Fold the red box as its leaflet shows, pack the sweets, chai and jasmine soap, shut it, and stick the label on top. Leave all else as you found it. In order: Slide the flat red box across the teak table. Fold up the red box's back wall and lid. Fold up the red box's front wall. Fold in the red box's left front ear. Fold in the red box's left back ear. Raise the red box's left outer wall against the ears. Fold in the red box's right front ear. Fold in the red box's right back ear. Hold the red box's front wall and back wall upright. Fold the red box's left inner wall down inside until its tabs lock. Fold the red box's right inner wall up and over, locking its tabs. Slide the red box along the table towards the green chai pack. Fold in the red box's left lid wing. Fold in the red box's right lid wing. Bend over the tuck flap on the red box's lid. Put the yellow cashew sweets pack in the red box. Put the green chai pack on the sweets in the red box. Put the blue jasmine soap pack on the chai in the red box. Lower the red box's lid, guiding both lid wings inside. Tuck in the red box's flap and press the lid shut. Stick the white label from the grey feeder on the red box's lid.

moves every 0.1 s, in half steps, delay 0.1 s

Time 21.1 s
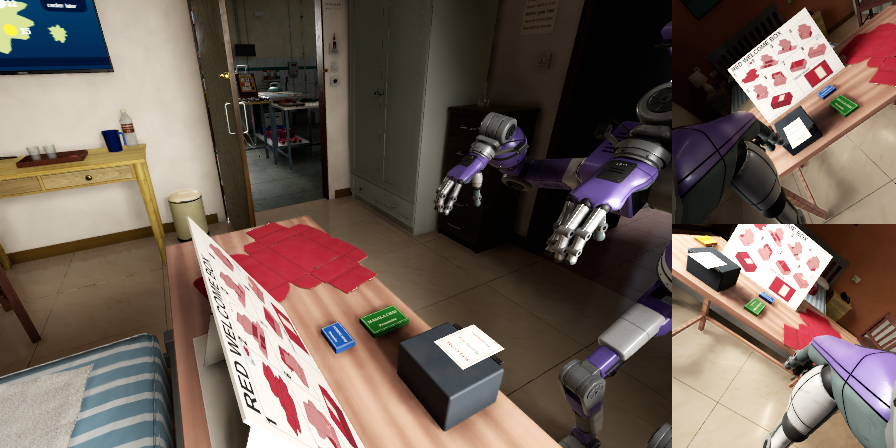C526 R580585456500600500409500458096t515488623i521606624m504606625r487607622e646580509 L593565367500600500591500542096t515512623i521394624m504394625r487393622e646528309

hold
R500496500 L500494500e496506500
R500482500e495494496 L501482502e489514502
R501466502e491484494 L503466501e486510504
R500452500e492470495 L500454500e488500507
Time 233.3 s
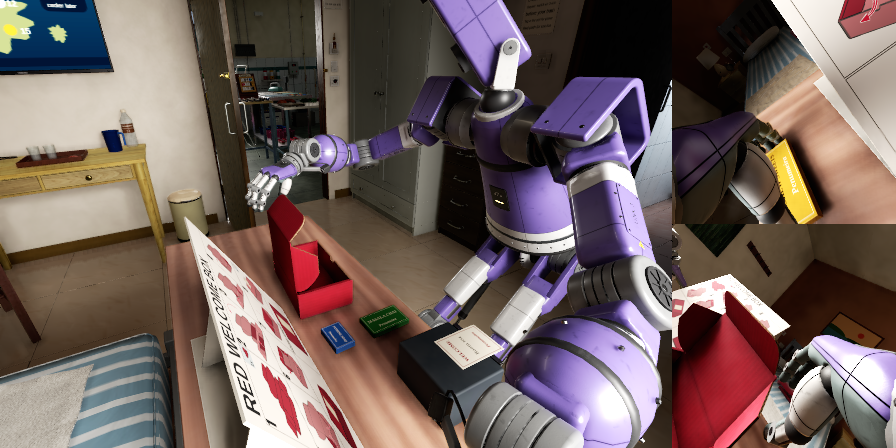C526 R452577440465582455468444424053t515513624i521581625m504581625r487582622e520568537 L510618276504600492584501554096t515518619i521392623m504393625r488394621e588569336

Lt500495503m500506501r500506500
Lt500494502i500502501r500506500
Lt500498501i500505501r500501500
Li500507501m500505500
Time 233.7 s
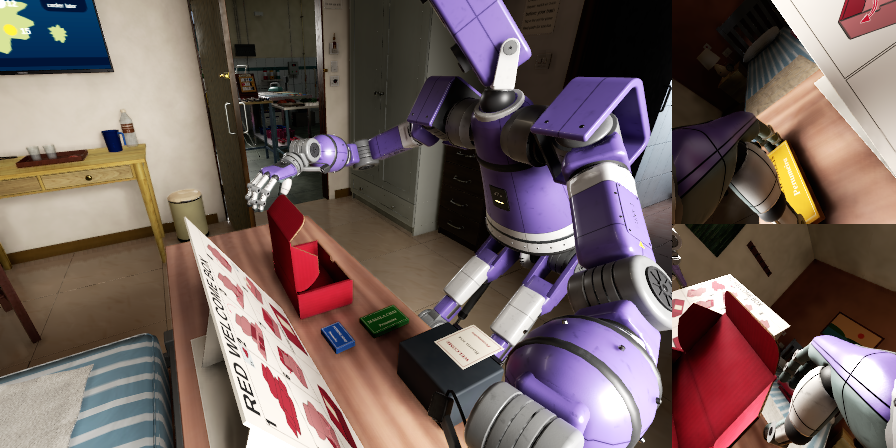C526 R452577440465582455468444424053t515513624i521581625m504581625r487582622e520568537 L510618276504600492584501554096t515514622i521396625m504397625r488400621e588569336

Li500501500m500505500
Lt500499500m500505500
Lm500506500
L501486502t500497501i500502500m500501500r500501500
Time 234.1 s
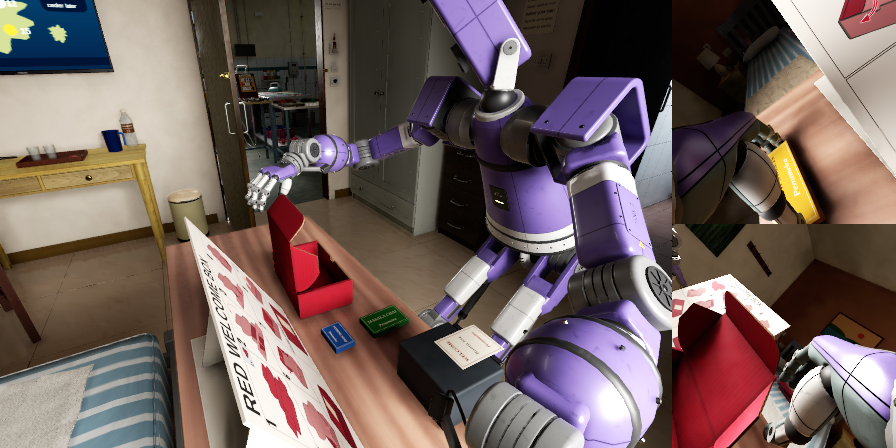C526 R452577440465582455468444424053t515513624i521581625m504581625r487582622e520568537 L510618276504600492584501554096t515515622i521398625m504400625r488400621e588569336

L503460505502502499500t500492503i500505501m500502501r500502501
L511440521500508500500t500487504i500506502m500502501r500503501
L526438545500514500500t500485504i500507502m500504501
L540450567500518500500t499487503m500505500r500502500
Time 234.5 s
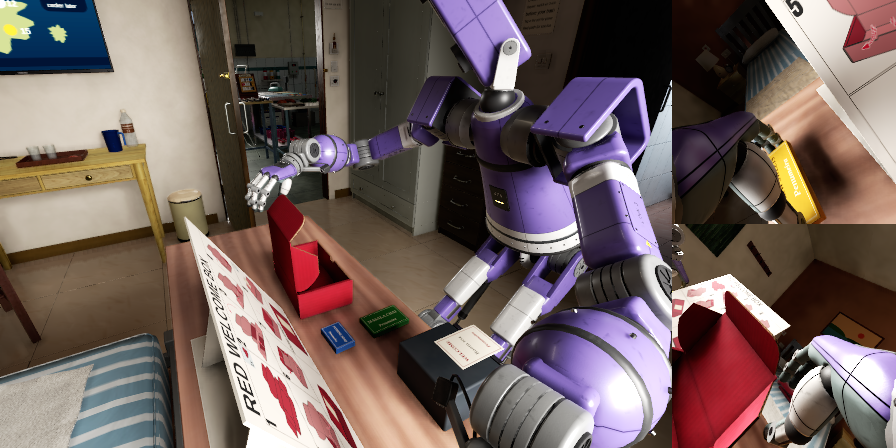C526 R451577440465582455468444424053t515513624i521581625m504581625r487582622e520568537 L511611278504600492585500552096t515513623i521399625m504400625r488401622e591568335

L548452581501522502500e595494483
L551456589501526502500
L552456590501526502500r500502500
L553458592503526501500
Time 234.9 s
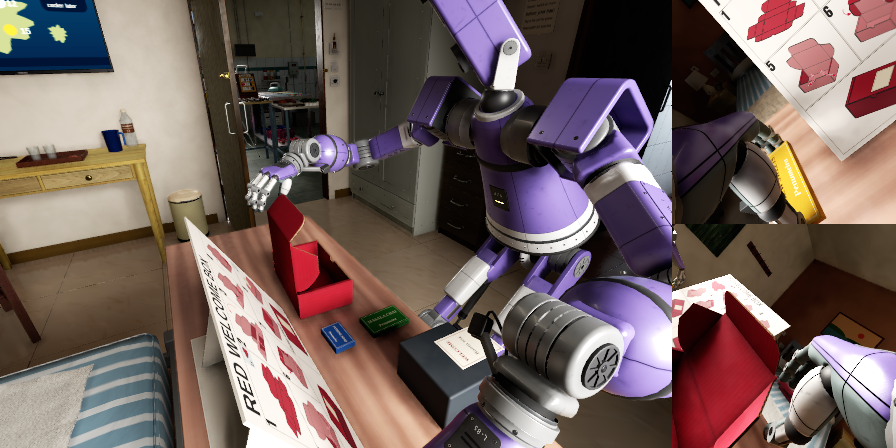C526 R452577440465582455468444424053t515513624i521581625m504581625r487582622e520568537 L520601293502600491592501539096t515513623i521400626m504401625r488401622e610568331

L553456592503526501500
L553456592503528501500
L551458589503526501500
L544462593503528501500
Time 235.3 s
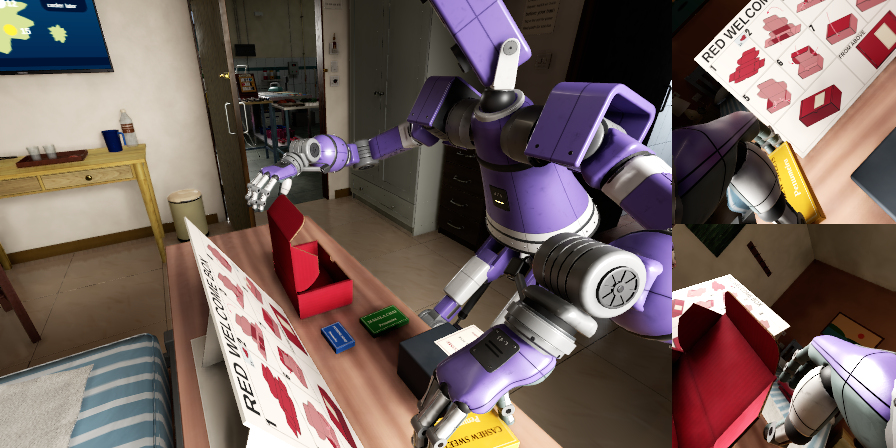C526 R452577440465582455468444424053t515513624i521581625m504581625r487582622e520568537 L531593312500600491598502522096t515513623i521400626m504401625r488401621e627560330

L531470594501528502500
L507482595502528503500
L486494591504526502500
L467504591501526502500e457542499
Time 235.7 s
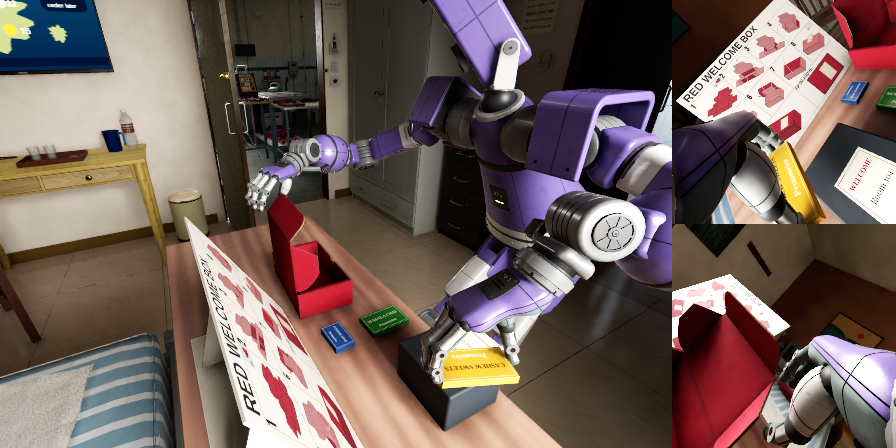C526 R452577440465582455468444424053t515513624i521581625m504581625r487582622e520568537 L537587331497600491600503502096t515513623i521400626m504401625r488402621e636551330

L452512594501528502500
L445516593501528502500
L443516594501528502500
L443516594501528502500
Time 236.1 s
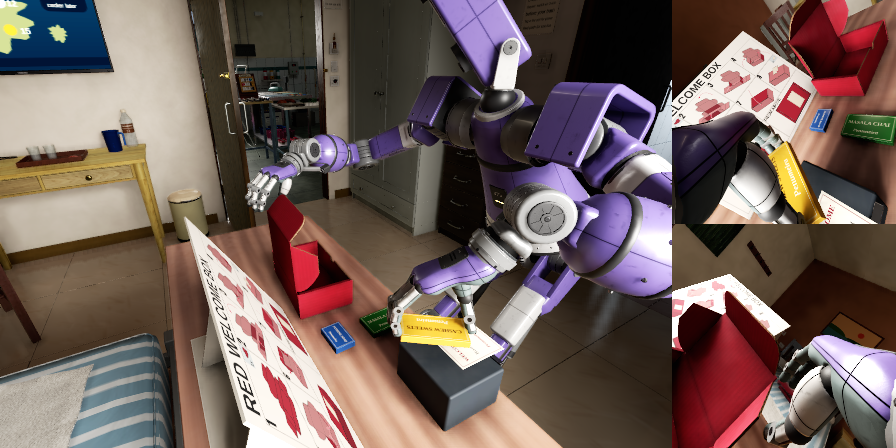C526 R452577440465582455468444423053t515513624i521581625m504581625r487582622e520568537 L528589350494600493598504483096t515513623i521400626m504401625r488401621e624562330

L442518595501528502500
L445516589499528503500
L447516590499528503500
L452512585501530502500
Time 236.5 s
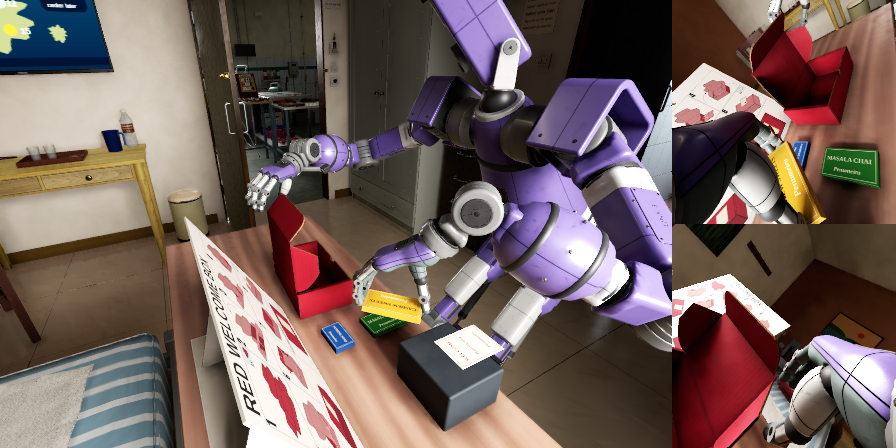C526 R452577440465582455468444423053t515513624i521581625m504581625r487582622e520568537 L517592370492600494593505463096t515513623i521400626m504401625r488401621e605574335

L456510580500532500500
L462506571499534498500
L466502566497538499500
L468500562497538499500t499488503m501504500r500503501
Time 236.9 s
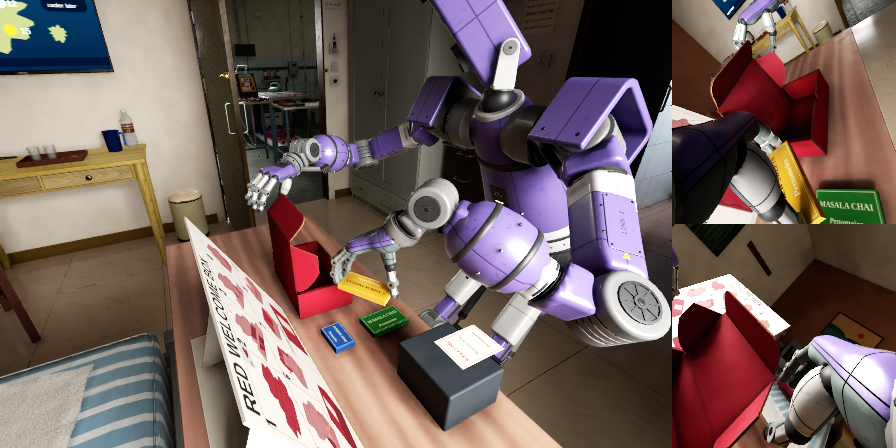C526 R452577440465582455468444423053t515513624i521581625m504581625r487582622e520568537 L507595386491600495582505443096t515513623i521400626m504401625r488401621e590578342

L470500561498538497500
L469500560498538497500
L465498562498538497500
L460500565499536498500r500501500
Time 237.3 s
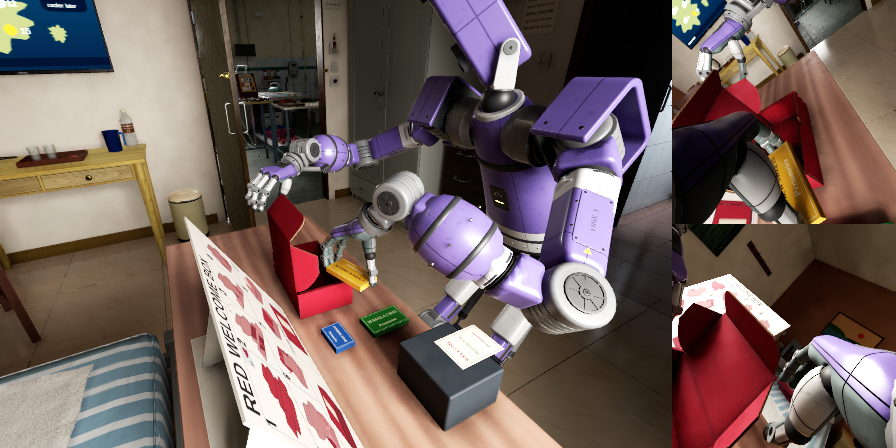C526 R452577440465582455468444423053t515513624i521581625m504581625r487582622e520568537 L501595399492600496564502423096t515513623i521400626m504401625r488402622e576578348

L454500566499532498500
L444502568497524499500
L432504573498518501500
L442504558500512500500
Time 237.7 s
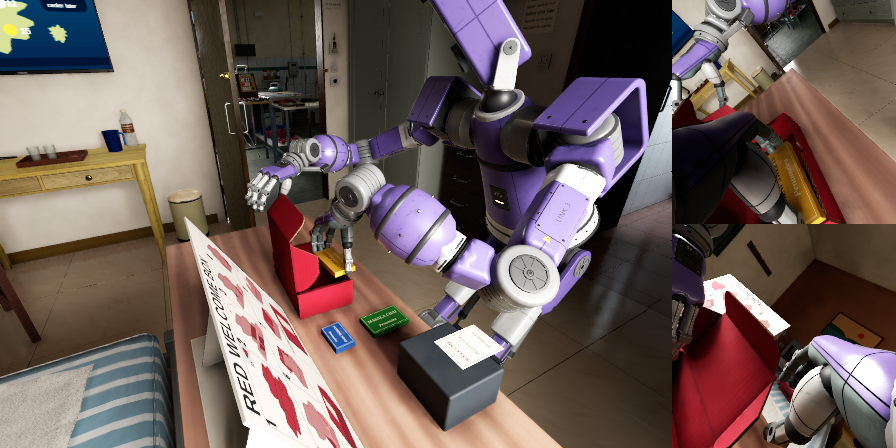C526 R452577440465582455468444423053t515513624i521581625m504581625r487582622e520568537 L492595413493600496545500411096t515513623i521400626m504401625r488401622e562575358

L472502527
hold
hold
L499504498
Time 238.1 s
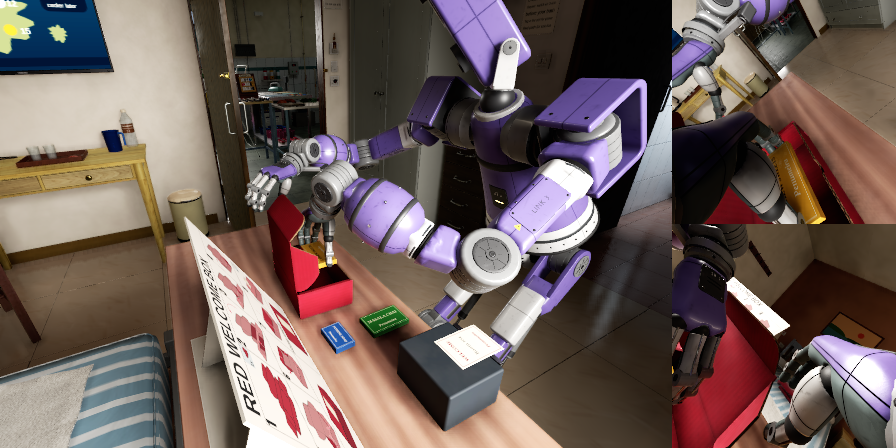C526 R452577440465582455468444423053t515513624i521581625m504581625r487582622e520568537 L484596420493600496540499408096t515513623i521400626m504401625r488401622e554572365

L491536501501498502500
L484570505
L489586505500498500500
L495580503
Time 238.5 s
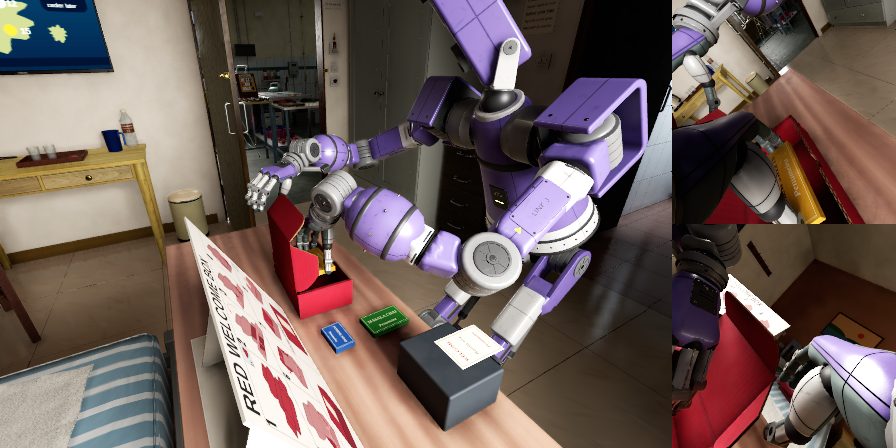C526 R452577440465582455468444424053t515513624i521581625m504581625r487582622e520568537 L482603421492600497541500409096t515513623i521400626m504401625r488401622e556575367

L499562498
L502542499
L502522499
hold
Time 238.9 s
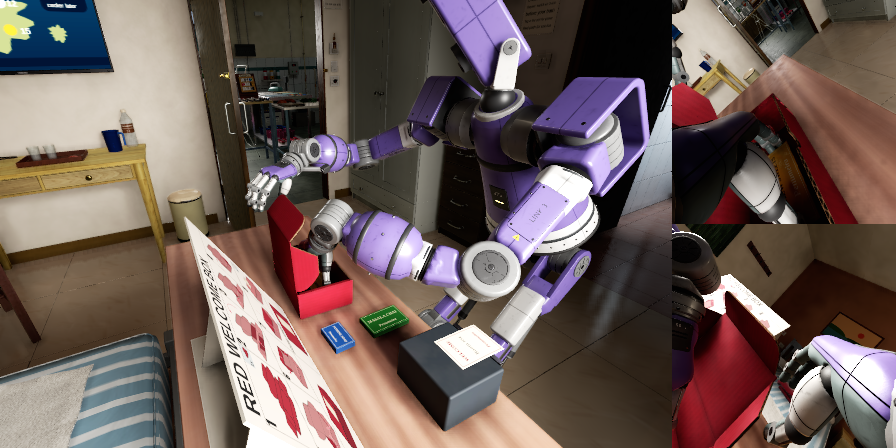C526 R452577440465582455468444423053t515513624i521581625m504581625r487582622e520568537 L482616421492600497541500409096t515513623i521400626m504401625r488401622e558580369

Lt501488503m500504500r501502500
hold
Lt501491503i500504501m500503500r500502500
Lt500497501i500501500m500501500r500501500
Lt499500500i500499500m500499500r500499500
Lt500501499i500499500m500498500r500498500
Lt500501499i500498500m500498500r500497500
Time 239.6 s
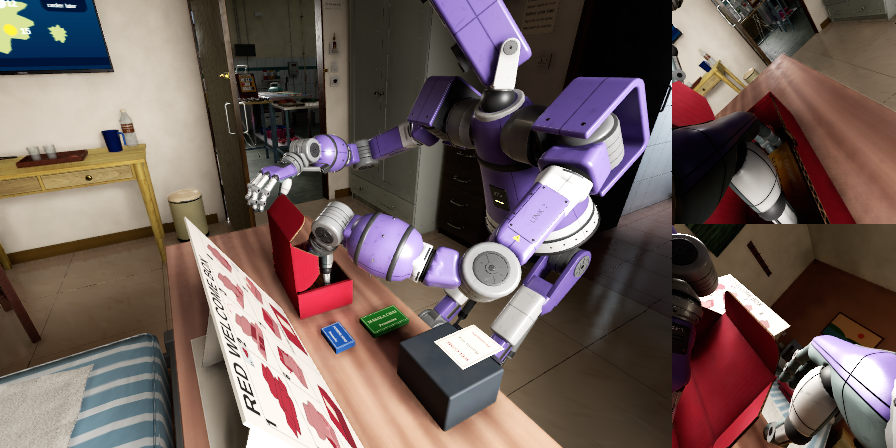C526 R452577440465582455468444424053t515513624i521581625m504581625r487582622e520568537 L482617421492600497541500409096t515515622i521399625m504400625r488401621e558581369

Lt500502498i500498499m500497500r500497500
Lt500505497i500494497m500493500r500493500
Lt500503498i500492496m500488498r500491498
L500502500t502500500m500488497
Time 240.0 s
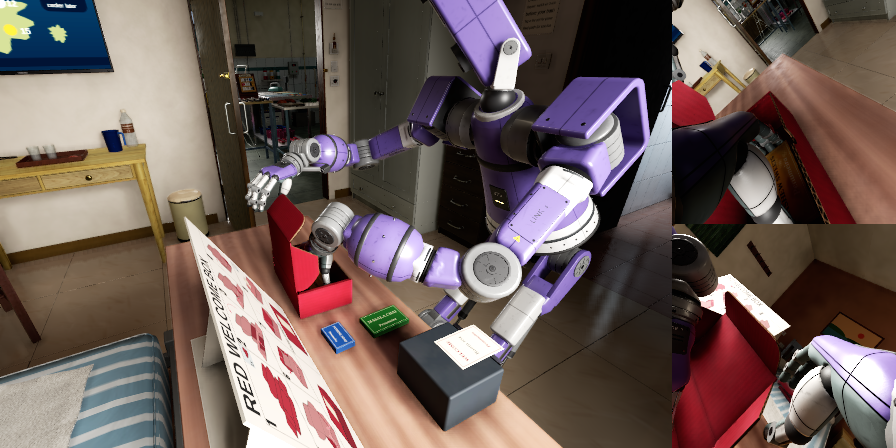C526 R452577440465582455468444424053t515513624i521581625m504581625r487582622e520568537 L482617421492600497541501409096t515519619i521394624m504395625r488394621e559581369

Lt502498502i500497499
Lm500500499
Lm500503501
Lt498499500i500501500m500503501
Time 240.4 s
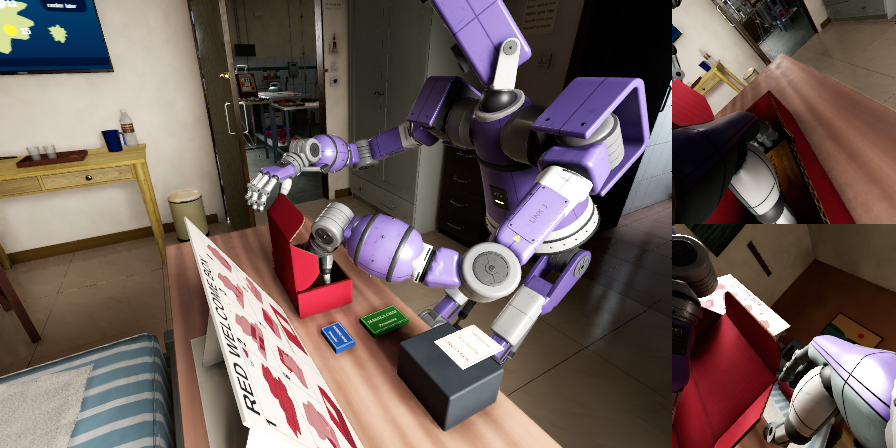C526 R452577440465582455468444424053t515513624i521581625m504581625r487582622e520568537 L482617421492600497541500409096t517518621i521389622m504386622r488389619e558581369

hold
L500498500
L500484500
L500466500
L500446500
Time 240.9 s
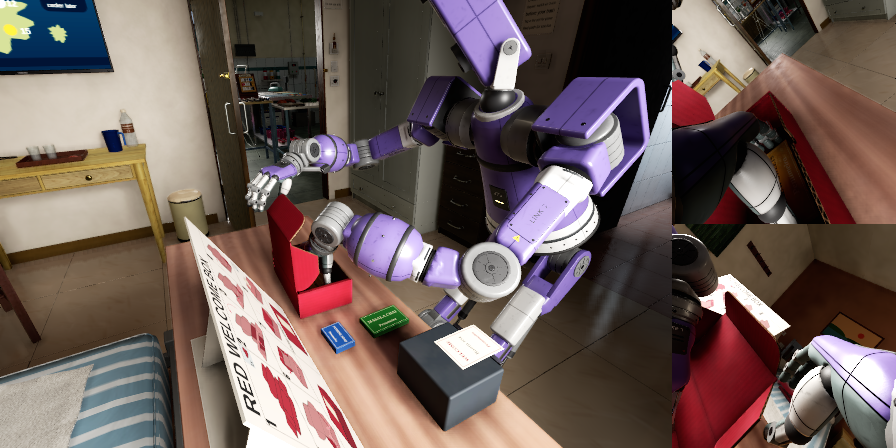C526 R452577440465582455468444424053t515513624i521581625m504581625r487582622e520568537 L482616421492600497541500409096t515516621i521390622m504389623r488389619e558580369

L500434500
L500420500
L500420500
L500446500
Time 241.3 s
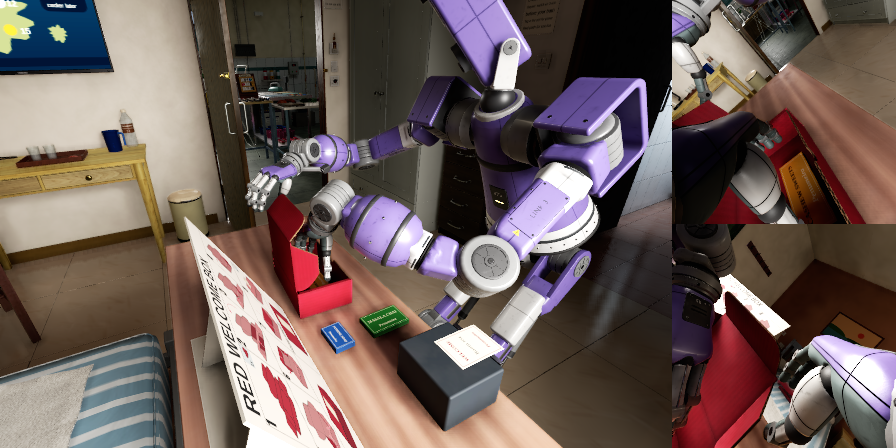C526 R452577440465582455468444424053t515513624i521581625m504581625r487582622e520568537 L482603421492600497541500409096t515516621i521390622m504389623r488389619e555576367

hold
hold
hold
L532496473500496500500
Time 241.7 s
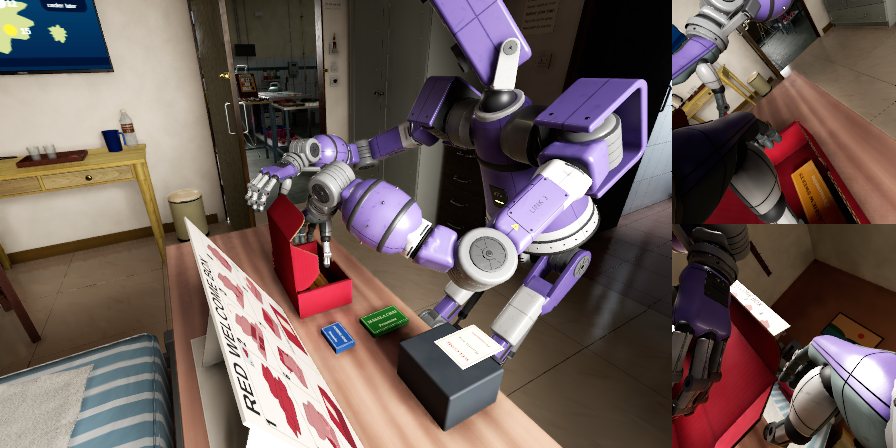C526 R452577440465582455468444424053t515513624i521581625m504581625r487582622e520568537 L482596421492600497541500409096t515516621i521390622m504389623r488389619e554573367

L565494445500490500500
L576494429500484500500
L565496434500480500500
L553496438503474501500
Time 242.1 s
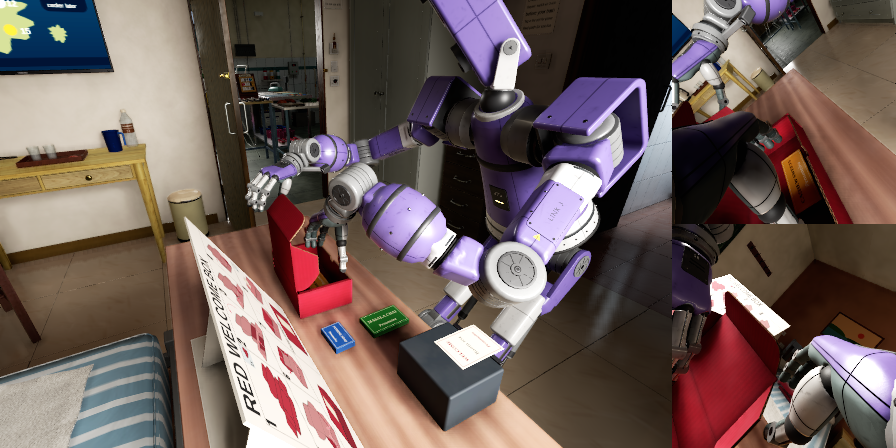C526 R452577440465582455468444424053t515513624i521581625m504581625r487582622e520568537 L492595412492600496547500412096t515516621i521390622m504389623r488389619e563576358

L543498440503468501500
L537500442503464501500
L531500440502462503500
L529500441502462503500
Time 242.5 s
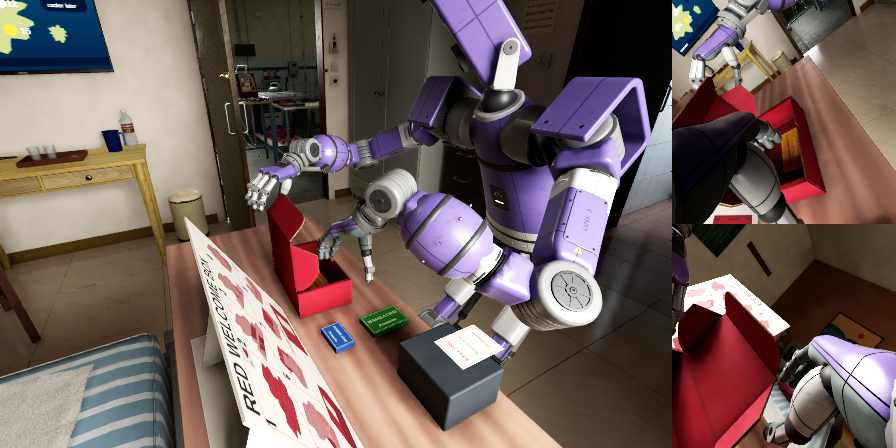C526 R452577440465582455468444424053t515513624i521581625m504581625r487582622e520568537 L501595399492600496565502424096t515516621i521390622m504389623r488389619e577579348

L531500440504462502500
L533496439503464501500
L535490436501466502500e563486468
L539480431501468502500
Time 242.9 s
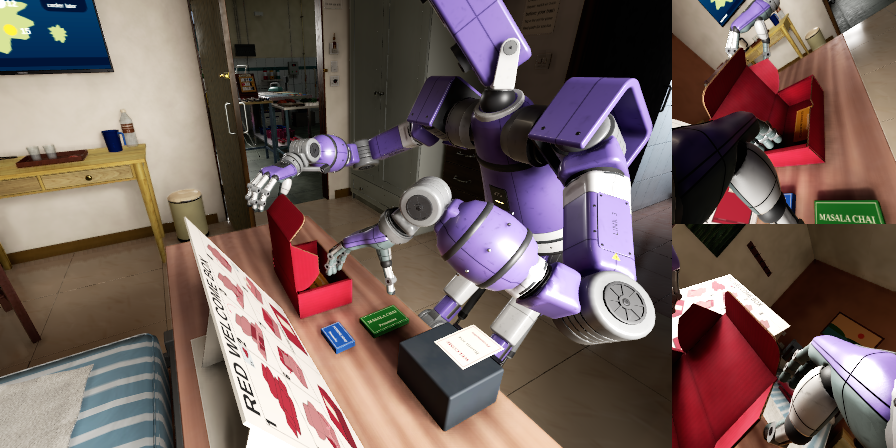C526 R452577440465582455468444424053t515513624i521581625m504581625r487582622e520568537 L508594387491599496583505444096t515516621i521390622m504389623r488389619e590579342

L541474427502470499500
L546466422501472497500
L549462420499472498500
L545464432499472498500
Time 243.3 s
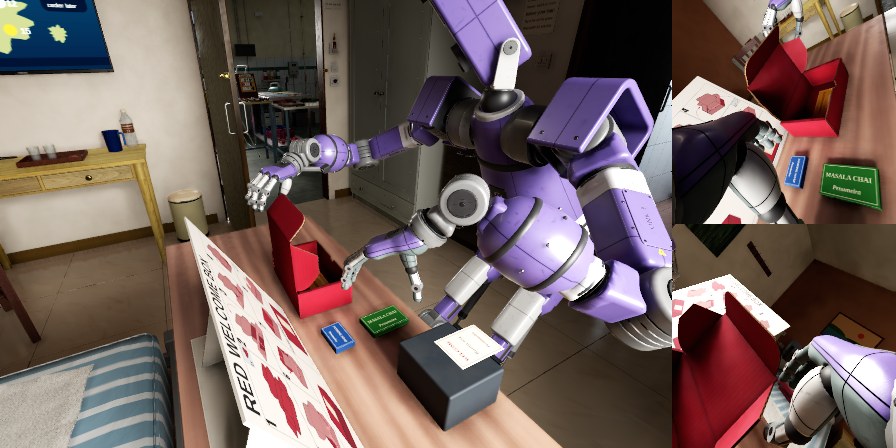C526 R452577440465582455468444424053t515513624i521581625m504581625r487582622e520568537 L516589372491599495593506464096t515516621i521390622m504389623r488389619e603574335

L536476449501472497500
L523494476500470496500
L508512502500466496500
L496532531500464496500
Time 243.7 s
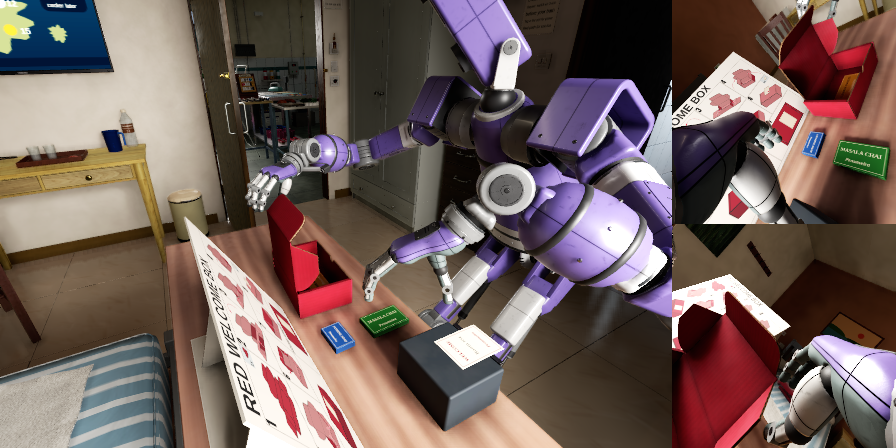C526 R452577440465582455468444424053t515513624i521581625m504581625r487582622e520568537 L524584361494600493599505484096t515516621i521390622m504389623r488389619e613568331

L488544548498464497500
L482548558499464498500
L482548561499462498500
L483550563501460497500
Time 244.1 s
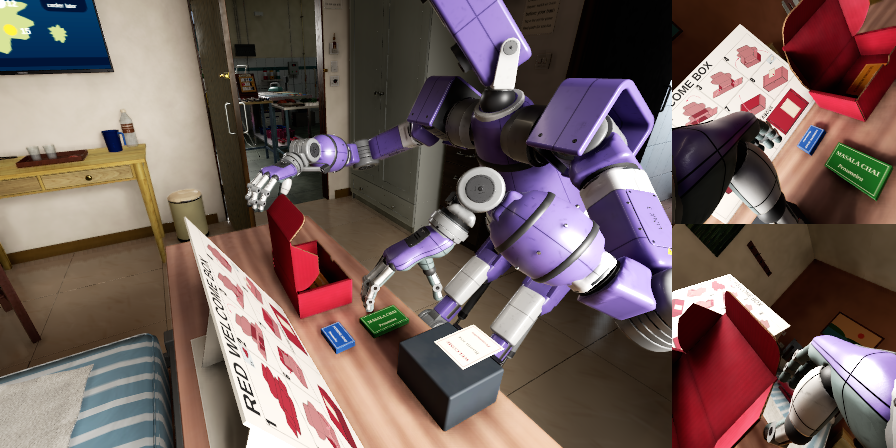C526 R452577440465582455468444423053t515513624i521581625m504581625r487582622e520568537 L522592369498600492599502510096t515516621i521390622m504389623r488389619e604576337

L482550561501462497500
L482550561500462496500
L483546556498466497500
L490530537499478498500
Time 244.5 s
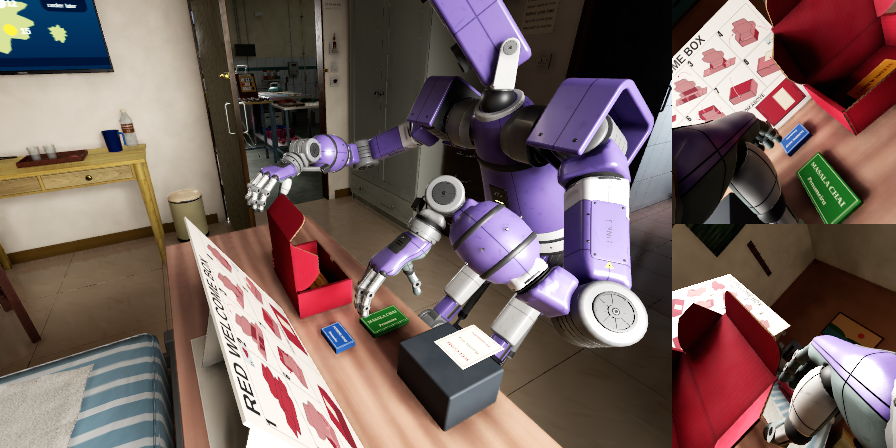C526 R452577440465582455468444423053t515513624i521581625m504581625r487582622e520568537 L519602382503600492593500537096t515516621i521390622m504389623r488389619e591588349

L497512514
L501502502500498500500
hold
hold
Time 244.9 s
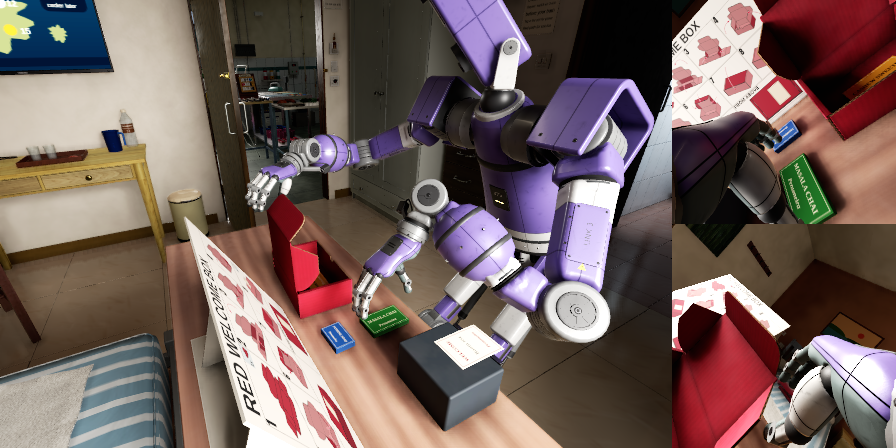C526 R452577440465582455468444423053t515513624i521581625m504581625r487582622e520568537 L518606386504600492588500547096t515516621i521390622m504389623r488389619e587591355

L499530498500500500500t500497502i500501501m500503502r500502501
L499556498500498500500t500495502i500503502m500506502r500505502
L500562500t500494502i500504502
L498546501t500495502i500505503m500505501r500504501
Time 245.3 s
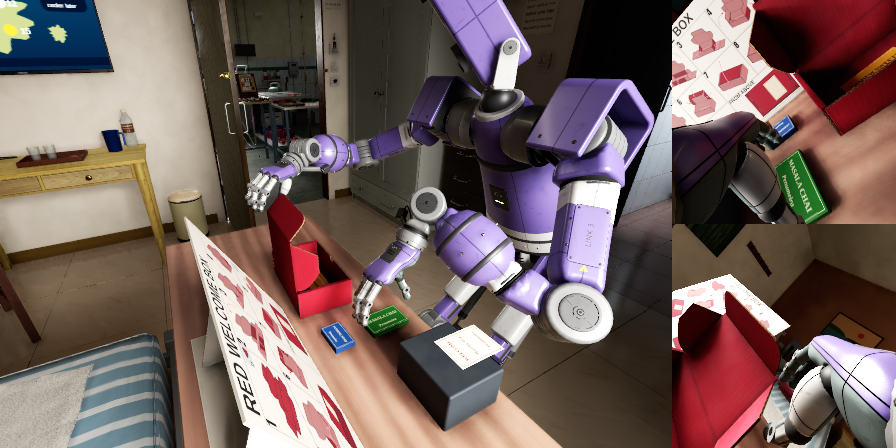C526 R452577440465582455468444424053t515513624i521581625m504581625r487582622e520568537 L518612386505600492588499547096t515514622i521391623m504392625r488392620e590593356

L500526500t500498501m500506500r500505500
Lt500499501i500503501r500506500
Lt500498501i500505501m500505500r500506500
L500502500500500500500t500494500i500503500m500506500r500506500
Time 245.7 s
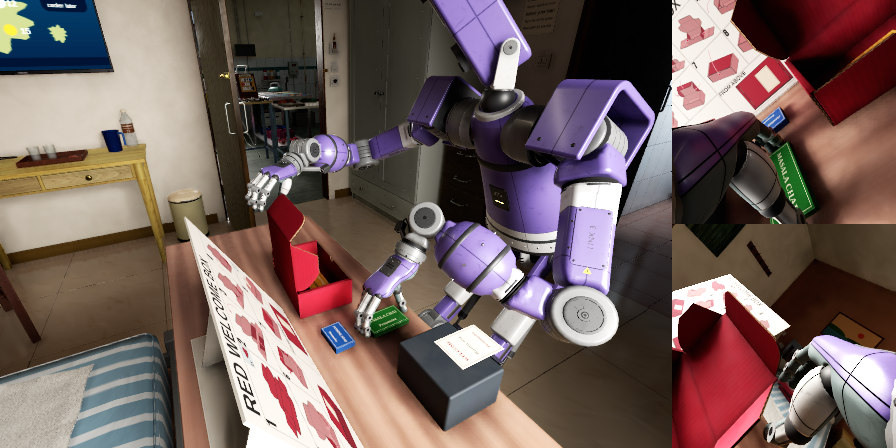C526 R452577440465582455468444424053t515513624i521581625m504581625r487582622e520568537 L517618386504600492588500548096t515510624i521398625m504398625r488398621e593594356

Lt500494501m500506501r499506500
Lt500499500i500498499m500506500r499506500
Lt500500501i500495498m500505500r500501500
Lm500505500
